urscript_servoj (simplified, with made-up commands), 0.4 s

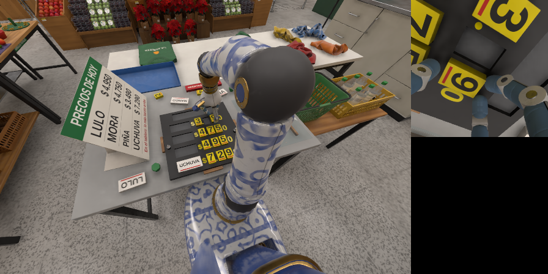R joints 5 6 3 113 -7 59 2, 439 -41 36, 2 -10 -99, 100 -1 3, 42, tips 0 -54 146, 13 8 149, -15 9 148. Torso joints 372. Base. Camera 7 130 533, 52 -17 -84, -30 -95 0
servoj([0.0839, 0.1097, 0.0448, 1.9735, -0.1219, 1.0332, 0.0332])
rq_move(180)
set_thumb([0.000, -0.054, 0.146])
set_index([0.013, 0.008, 0.149])
set_middle([-0.015, 0.009, 0.148])
set_torso([0.372])
set_base([0.000, 0.000, 0.0000])

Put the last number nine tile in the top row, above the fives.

servoj([0.0861, 0.1010, 0.0432, 1.9435, -0.1192, 1.0717, 0.0240])
rq_move(176)
set_thumb([0.000, -0.055, 0.146])
set_index([0.016, 0.010, 0.149])
